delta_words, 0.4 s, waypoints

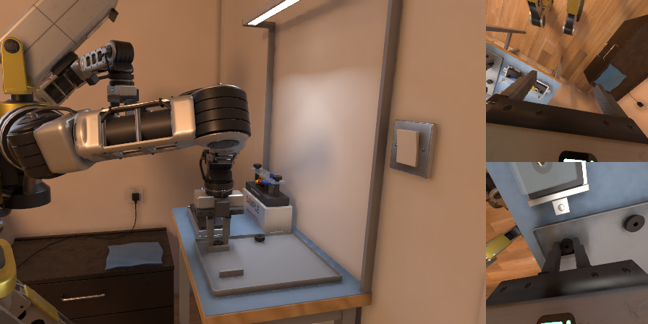R -49 349 812, 0 100 0, 96 0 28, 24. L -340 104 1020, 0 100 0, -60 0 80, 110. Base. Camera 1168, 1 18 98, 100 -3 0

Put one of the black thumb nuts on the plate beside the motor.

R left 1 up 42 away 1 ccw 1 close 24 B500500500
